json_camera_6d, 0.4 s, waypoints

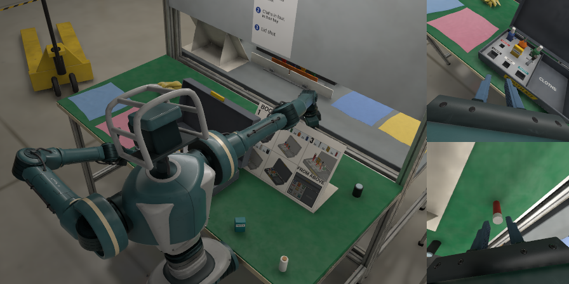R 445 -38 1889, 21 72 66, -12 -65 75, 35. L -324 52 1699, 26 6 96, 95 17 -27, 30. Base. Camera 2094, 1 -76 -65
{"right": {"position": [0.445, -0.038, 1.889], "rotation": [-0.970, 0.237, 0.050, -0.120, -0.651, 0.749], "gripper": 0.035}, "left": {"position": [-0.324, 0.052, 1.699], "rotation": [0.184, -0.983, 0.012, 0.947, 0.174, -0.270], "gripper": 0.030}, "base": [0.000, 0.000, 0.000]}

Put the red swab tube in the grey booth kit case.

{"right": {"position": [0.446, -0.020, 1.904], "rotation": [-0.970, 0.237, 0.050, -0.120, -0.651, 0.749], "gripper": 0.035}, "left": {"position": [-0.324, 0.052, 1.698], "rotation": [0.184, -0.983, 0.012, 0.947, 0.174, -0.270], "gripper": 0.030}, "base": [0.000, 0.000, 0.000]}
